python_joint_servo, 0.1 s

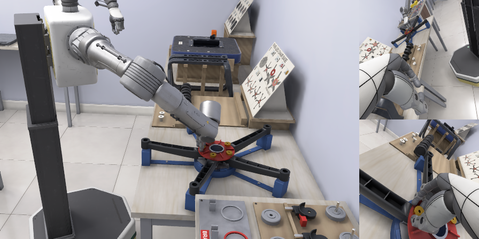R joints 33 92 -74 98 -37 34 88, 460 -431 871, -1 0 -100, 45 89 0, 20, tips 16 33 133, 29 69 136, 7 70 134, -11 47 60. L joints 79 119 -90 103 145 -77 -90, 364 579 1092, 0 0 -100, -17 99 0, 4, tips 17 -36 122, 19 -66 124, 7 -47 80, -11 -43 71. Torso joints 762. Base. Camera -117 -1516 1620, 36 81 -46, 92 -38 4
right.servo_j([0.578, 1.604, -1.294, 1.707, -0.637, 0.589, 1.543])
right.gripper.move(0.020)
right.move_thumb(0.016, 0.033, 0.133)
right.move_index(0.029, 0.069, 0.136)
right.move_middle(0.007, 0.070, 0.134)
right.move_ring(-0.011, 0.047, 0.060)
left.servo_j([1.387, 2.076, -1.573, 1.799, 2.530, -1.340, -1.574])
left.gripper.move(0.004)
left.move_thumb(0.017, -0.036, 0.122)
left.move_index(0.019, -0.066, 0.124)
left.move_middle(0.007, -0.047, 0.080)
left.move_ring(-0.011, -0.043, 0.071)
torso.move(0.762)
base.move(0.000, 0.000, 0.000)

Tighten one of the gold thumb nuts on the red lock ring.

right.servo_j([0.579, 1.599, -1.294, 1.700, -0.636, 0.584, 1.543])
right.gripper.move(0.027)
right.move_thumb(0.015, 0.029, 0.133)
right.move_index(0.027, 0.070, 0.135)
right.move_middle(0.006, 0.074, 0.135)
left.servo_j([1.387, 2.074, -1.572, 1.799, 2.530, -1.340, -1.572])
left.move_index(0.018, -0.065, 0.124)
